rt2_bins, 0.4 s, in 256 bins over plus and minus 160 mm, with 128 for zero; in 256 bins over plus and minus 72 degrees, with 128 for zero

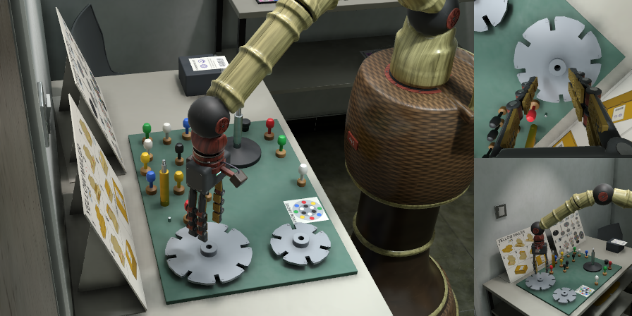R 714 318 104, -1 -1 -100, 81 59 -2, 54. Base. Camera 1054 1434 1146, -27 -76 -60, -95 31 4

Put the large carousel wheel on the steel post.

0 131 134 126 129 128 132 151 128 128 128
